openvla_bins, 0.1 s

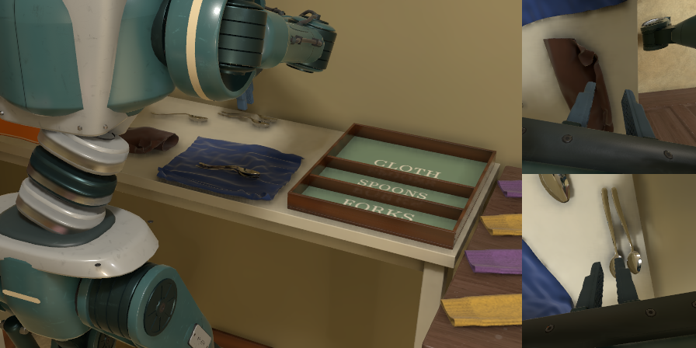R -34 -159 1718, 9 80 59, 50 -55 67, 17. L -279 -135 1556, -1 89 46, -72 31 -62, 36. Base. Camera 719, 1 -89 -46

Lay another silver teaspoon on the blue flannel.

129 130 132 128 128 128 38 128 128 128 128 128 128 83 128 128 128
